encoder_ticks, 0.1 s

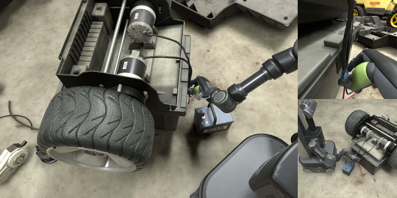R joints 102 49 45 121 14 66 -12, 522 -108 220, 51 38 -77, 66 -75 7, 9, tips 18 32 114, 21 63 112, 7 51 61, -12 48 55, -26 45 51. Torso joints 136. Camera 172 295 1119, 42 -23 -88, -63 -77 -10
3208,2604,2557,3421,2212,2798,1907,9,18,32,114,21,63,112,7,51,61,-12,48,55,-26,45,51,136

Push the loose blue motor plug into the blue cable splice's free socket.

3206,2600,2551,3425,2188,2820,1913,0,21,54,105,22,48,108,7,51,61,-12,47,55,-26,45,51,136
